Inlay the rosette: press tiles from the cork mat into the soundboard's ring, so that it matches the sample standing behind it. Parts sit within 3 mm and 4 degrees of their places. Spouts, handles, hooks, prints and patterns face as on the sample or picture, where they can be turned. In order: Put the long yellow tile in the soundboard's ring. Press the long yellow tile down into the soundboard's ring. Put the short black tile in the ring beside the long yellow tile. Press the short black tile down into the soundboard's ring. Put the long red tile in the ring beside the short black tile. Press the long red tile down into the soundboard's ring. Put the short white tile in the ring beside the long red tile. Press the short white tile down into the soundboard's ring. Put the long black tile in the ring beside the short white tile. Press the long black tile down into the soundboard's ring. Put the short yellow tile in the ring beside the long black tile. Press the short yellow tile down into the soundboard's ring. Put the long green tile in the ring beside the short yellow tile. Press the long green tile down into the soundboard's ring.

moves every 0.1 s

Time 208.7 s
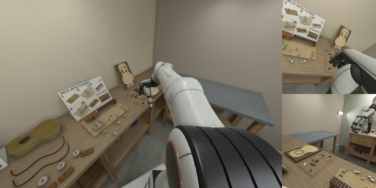C535 R509611392500600500457500590136t521485675i530648677m506649678r482650673l460647646e525536262

hold
B501498501
B502494502
R501500500 B505488505
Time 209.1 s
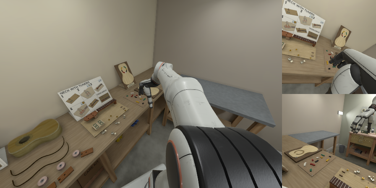C535 R510611392500600500457500590136t521485675i530648677m506649678r482650673l460647646e524536261

B508482507
B510476510
B512471512
B515465514
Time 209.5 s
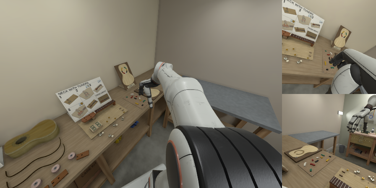C535 R510611392500600501457500590136t521484675i530648677m506649678r482650673l460647646e523536260

B517461515
B519456518
B521451520
B523448521
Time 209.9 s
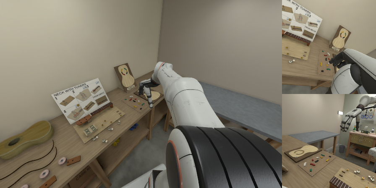C535 R510611392500600500457500590136t521484675i530648677m506649678r482650673l460647646e523536259

B525444523
B526441525
B527438525
B528436526
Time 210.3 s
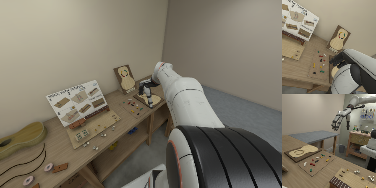C535 R510611392500600500457500590136t521484675i530648677m506649678r482650673l460647646e522536259

B528435527
B529434527
B530434527
B530433528
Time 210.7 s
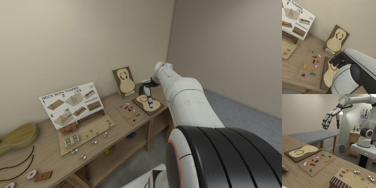C535 R509611392500600500457500590136t521484675i530648677m506649678r482650673l460647646e522536259

B529434527
B528434527
B528436526
B527439525
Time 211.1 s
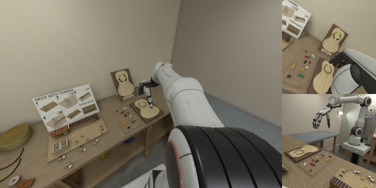C535 R509611392500600500457500590136t521484675i530648677m506649678r482650673l460647646e522536259

B526441524
B524444523
B523447522
B521451520
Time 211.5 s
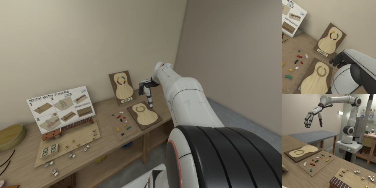C535 R509611392500600500457500590136t521484675i530648677m506649678r482650673l460647646e522536259

B520455518
B518460516
B515465514
B512471512
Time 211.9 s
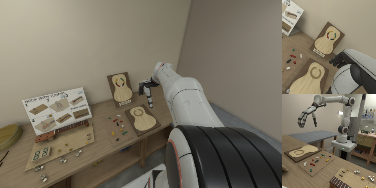C535 R509611392500600500457500590136t521484675i530648677m506649678r482650673l460647646e523536260

B510476510
B508482508
B505487505
B503493502
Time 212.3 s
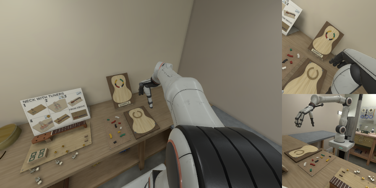C535 R509611392500600500457500590136t521484675i530648677m506649678r482650673l460647646e524536261

hold
hold
hold
hold
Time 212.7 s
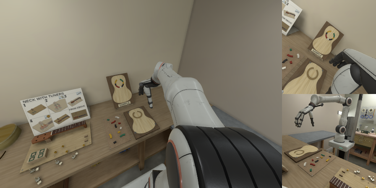C535 R510611392500600500457500590136t521484675i530648677m506649678r482650673l460647646e525536262

hold
Rm500498500
Ri497500500m500479499r500489502l500498501
Ri494500500m500443482r500447494l502472509
Ri493500499m502424449r502412457l508428497
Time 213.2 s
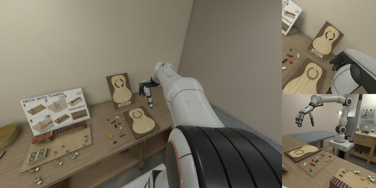C535 R510611392500600500457500590121t521484675i525648677m505606668r482612672l461629653e525536262

Ri495500499m503440433r504426428l510413459
Rm503472450r502465437l506444434
Rr501494469l502481447
Rm500499493r501499493l500500476
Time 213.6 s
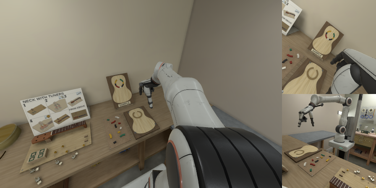C535 R510611392500600500457500590099t521484675i522648676m509562607r485556601l469554590e525536262

Rr501500497l501500494
Rr501500497l501501496
Rr500500497l501501498
Rt500501500i499495501r500501495
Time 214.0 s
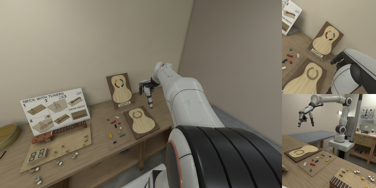C535 R510611392500600500457500590099t521484675i522648676m508562605r486556597l470555585e525536262

R497498497499501501500t500506501i499486502
R492495493497502501500t500512501i500482502
R485497488494503501500t500515501i500485501
R479501484492505502500t500513500i500488500
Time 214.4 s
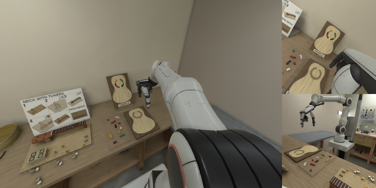C535 R505610388498600494460505592075t522499677i521628678m508562605r486557594l470555585e525536261

R475506479490507503500t500512500i500488500
R473508474488509502500t500513500i500488500
R472509471487511501500t500513500i500488495
R472510470488512500500t500512500i500488488
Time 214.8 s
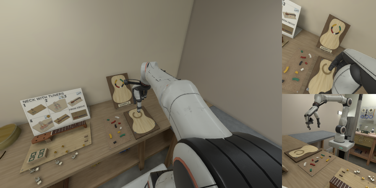C535 R493614375494597478474520594051t522514677i521611675m508562605r486557594l470555585e527536259

R474511469488514499500t500509497i502488480
R476511468489516498500t500509491i502489484
R479510469491517496500t501510482i502490491
R483509471493518495500i501490498
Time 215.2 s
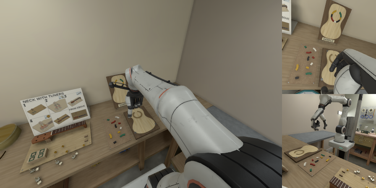C535 R483618361491594466499534594030t523528663i524597657m508562605r486557594l470555585e531537256

R485509474495519494500t500505489i501489500
R488508477497519494500t501508494i501495500
R490506480500520494500t502511497i501495500
R492505482503521494500t501510498
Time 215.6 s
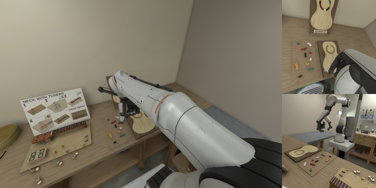C535 R478622351489594468531534589016t524538655i525589657m508562605r486557594l470555585e536538255

R494503486506520494500t501507499
R495502488508520495500t500502500
R496500491510519497500t501502500
R496498494512518498500t500503500
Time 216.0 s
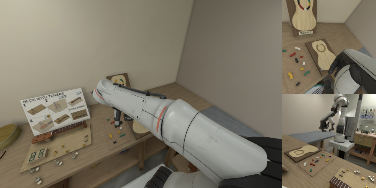C535 R475622348487598487558519579011t525543655i525588657m508562605r486557594l470555585e542538256

R496495496514518499500t500500499i500499499
R496494498515517501500t500502499i500496498m500500499r500500499l500500499
R496494499515514502500t500502500i500499500m500500501r499500500
R496494500514512503500t500503499i500497499m501500500r500500499
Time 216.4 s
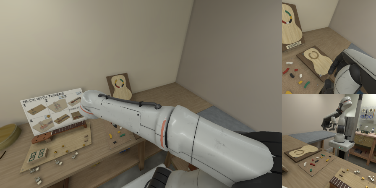C535 R473619348485598513576503565007t525545654i525586656m509561605r486557594l470555584e546539259

R497497500511509503500t500505498i500496498m500500496r500500496l500501497
R498502500508506503500t500501500i500501500m500500501r500500501l500500501
R499503501504503502500r500500501l500500501
Rt500498502
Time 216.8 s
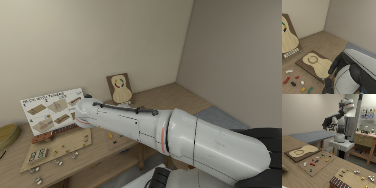C535 R472620349483595525581499559006t524547654i525587656m509561605r486557593l470555584e547539260

Rt500499501
hold
R500500500
R496506501499500500500
R491515503498501499500
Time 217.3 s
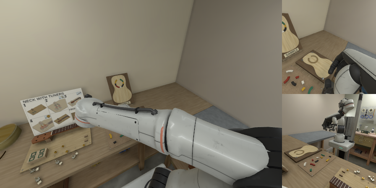C535 R471621349483596524581500559007t524546655i525587656m509561606r486557593l470555584e546539261

R483526506496503498500
R477535509495504497500
R474540510494504497500
R474540510494504498500
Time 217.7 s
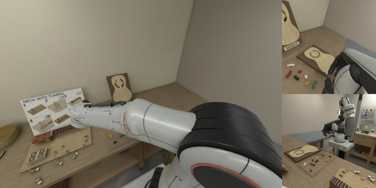C535 R463635352489598518584500555007t524546655i525587656m509561606r486557593l470555584e528535271

R473540509494504498500
R473540509494503498500
R473541509494503498500
R474540509494504498500
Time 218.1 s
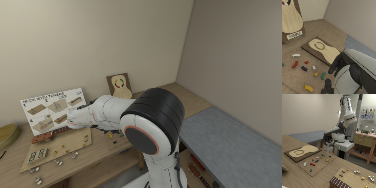C535 R451653355494599509587500550007t524546655i525587656m509561606r486557593l470555584e506538284

R474539510495504498500
R474540510495503498500
R478533508495502498500
R484524505496502499500
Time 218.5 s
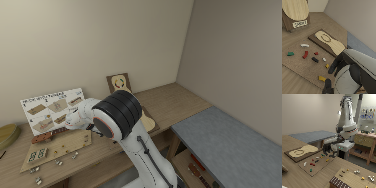C535 R440670358500600501590499545007t524546655i525587656m509561606r486557593l470555584e487548295

R492512503
R499503501500500501500
hold
R501498499
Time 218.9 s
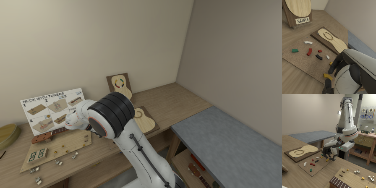C535 R438673359500600500590500544007t524546655i525587656m509561606r486557593l470555584e483550297

hold
hold
hold
R502498500
hold
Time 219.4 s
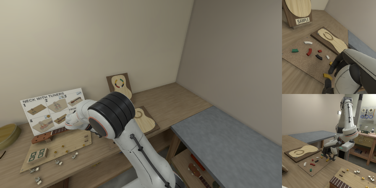C535 R438673359500600500590500544007t524546655i525587656m509561606r486557593l470555584e484550297

R501498499
hold
hold
R511506499
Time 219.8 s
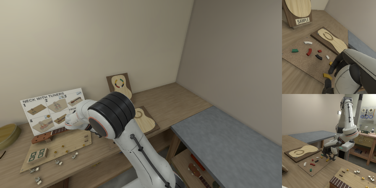C535 R438673359500600500590500544007t524546655i525587656m509561606r486557593l470555584e484550297

R520512499500501500500
R516513499
R506510499
R501509499
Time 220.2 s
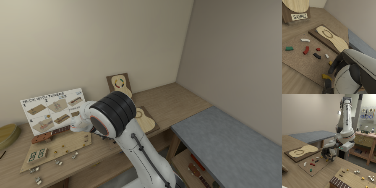C535 R443679359500600500590500543007t524546655i525587656m509561606r486557593l470555584e484550298

R501507500
hold
R502500500
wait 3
Ri499500501
R501500500
hold
hold
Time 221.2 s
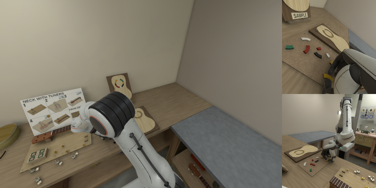C535 R443680359500600500590500543006t524546655i525587656m509561606r486557593l470555584e483550298

R502499499
R503497499t500503500i500498500
Rt500505500i501495500
R502498500500501500500
Rt500504500i501495500
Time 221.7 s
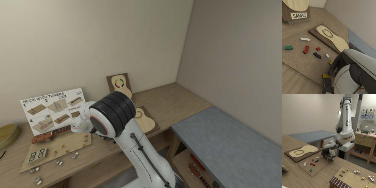C535 R444680359500600500591500543000t524550655i526583657m509561605r486557593l470555584e484550298

Rt500503500i500495500
Ri500495500
Rt500500499i500498499
Rt501503497i501496497m500501497r500501498l501500498
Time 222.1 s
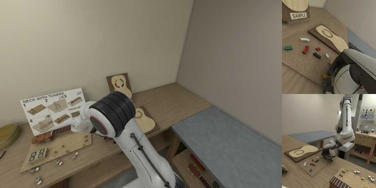C535 R444680359500600500591500542000t524551655i526580658m509561605r486557593l470555584e484550298

Rt501507496i502493495m500499495r500500496l501501496
Rt501509496i502492496m500500495r500500496
Ri501491496m500500495r500500496l501501496
Rt500510496m500500495r500500496l501501497
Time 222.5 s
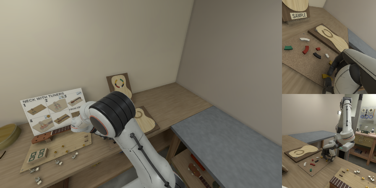C535 R444680359500600500591500542000t525551655i527580657m509561600r486557589l470557580e484550298

Rm500500496r500500496l501501497
Rm500500496r499501496l500501497
Rm500500496r499501496l500500497
Rm500500496r499501496l500501497
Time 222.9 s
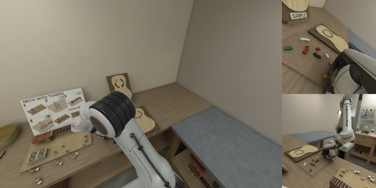C535 R444680359500600500591500542000t524551655i526580657m509561594r486558584l470558576e484550298

R501498500m500501496r500501496l500501497
R501496500
R501493500m500502498r500502498l500501498
R502490500
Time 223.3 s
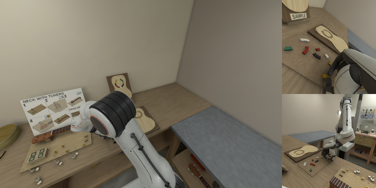C535 R444678359500600500591500542000t524551655i526580657m509563590r486559580l469559573e484550298

R502488500
R501492499r499502499
R501497499
hold
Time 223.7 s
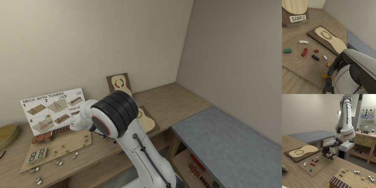C535 R444675359500600500591500542000t524551655i526580657m509564589r485561579l469560572e486549297

hold
R505494507497492499500
R510489516493482499500
R517488525491472500500
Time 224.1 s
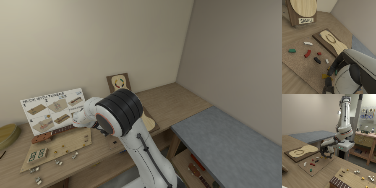C535 R446672363502600493581502558000t524551655i526580657m509564589r485561579l469560572e489547297

R522490531491464502500
R524491534493460504500
R525492534495459506500
R523494530497463507500
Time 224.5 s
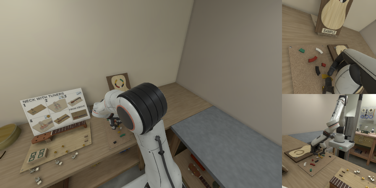C535 R456669377503599483535515593000t524551655i526580657m509564589r485561579l469560572e503541295

R521496527499467507500
R518497523500471507500
R515497519501476507500
R513497517501480506500
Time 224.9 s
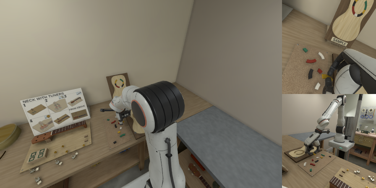C535 R462668387502598482494518598000t524551655i526580657m509564589r485561579l469560572e512539294

R512498514501483505500
R510499513501485505500
R510499511501487505500
R509499511502487504500
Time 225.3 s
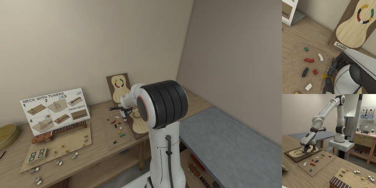C535 R466668392500599483471516594000t524551655i526580657m509564589r485561579l469560572e515539296

R509499510502487504500
R509499510501487504500
R509499511501487504500
R508500511502487504500
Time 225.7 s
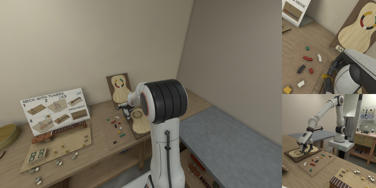C535 R470668398498599485452512587000t524551655i526580657m509564589r485561579l469560572e516540300

R509500511502485505500
R510500512502484505500
R512500514503482505500
R513500516504480506500
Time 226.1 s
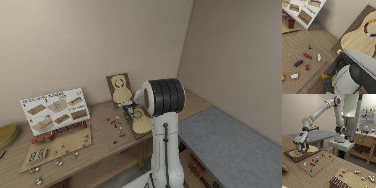C535 R474668404495599488430505572000t524551655i526580657m509564589r485561579l469560572e519543308

R514501518506478507500
R516503519507475507500
R518504521509472507500
R517506519510474507500
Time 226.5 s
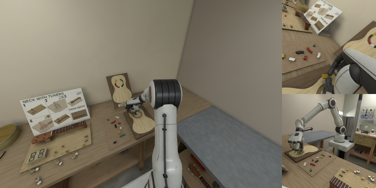C535 R480670413488599497409490540000t524551655i526580657m509564589r485561579l469560572e523550320

R514509514509479507500
R509508507507487505500
R504504502503495502500
hold
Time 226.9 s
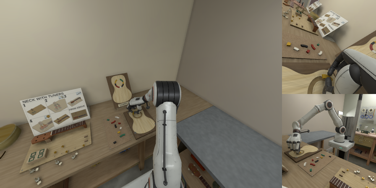C535 R483672417482598502404482524000t524551655i526580657m509564589r485561579l469560572e526555328

hold
hold
R500499499
R499499498
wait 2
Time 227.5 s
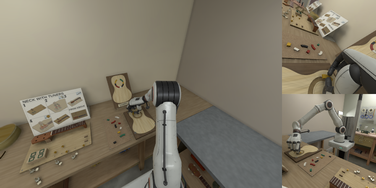C535 R482672416483598502404483524000t524551655i526580657m509564589r485561579l469560572e526555328

hold
R500504499500499500500
R499508499
R499507500500502500500
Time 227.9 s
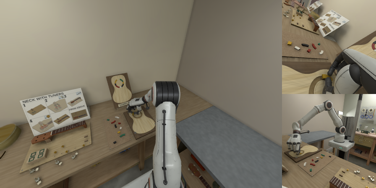C535 R482675416483598502404483523000t524551655i526580657m509564589r485561579l469560572e526556329

R501503501500506500500
R503500501500507500500
R505500500500506499500
R504499500500505496500
